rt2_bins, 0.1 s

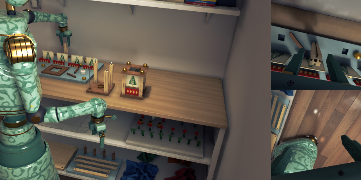R 371 -297 722, 0 0 -100, 0 -100 0, 110. L 459 677 927, 9 10 -99, 75 -66 0, 50. Base. Camera -17 -1366 1625, 43 77 -47, 89 -46 6

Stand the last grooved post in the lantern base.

0 128 128 128 128 128 128 0 128 128 120 128 128 128 140 128 128 128
